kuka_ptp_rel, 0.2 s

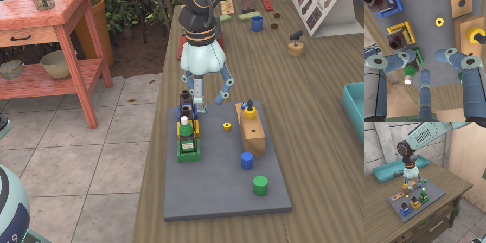R joints -36 29 87 -7 58 70, 427 321 953, -1 -1 -100, 87 -50 -1, 36, tips 0 -26 146, 23 13 146, -22 13 146. Torso joints 238. Camera 624 -333 1423, -30 74 -60, 95 28 -12

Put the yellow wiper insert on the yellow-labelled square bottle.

PTP_REL {A1 -0.99, A2 6.15, A3 -6.27, A4 -0.61, A5 0.02, A6 -13.90}
GRIP(36.5)
